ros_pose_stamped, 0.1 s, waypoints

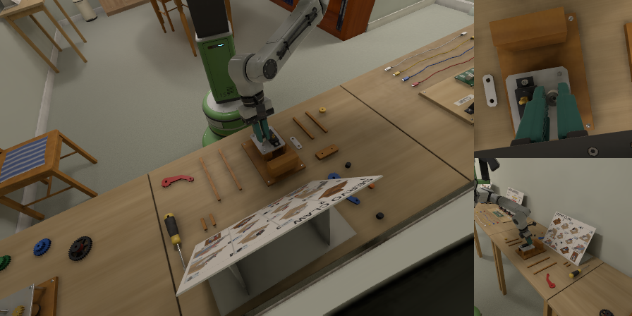R 684 124 103, 33 11 -94, 31 -95 0, 15. Base. Camera 1143 67 648, -58 -6 -81, 11 98 -15
pose: {position: {x: 0.6838, y: 0.1238, z: 0.1029}, orientation: {x: -0.972, y: -0.157, z: -0.173, w: 0.027}}
gripper: {position: 0.0147}
base: {forward: 0.0000, left: 0.0000, turn_left: 0.000}

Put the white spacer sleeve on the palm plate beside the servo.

pose: {position: {x: 0.6838, y: 0.1238, z: 0.0879}, orientation: {x: -0.974, y: -0.152, z: -0.167, w: 0.027}}
gripper: {position: 0.0000}
base: {forward: -0.0002, left: 0.0001, turn_left: 0.000}
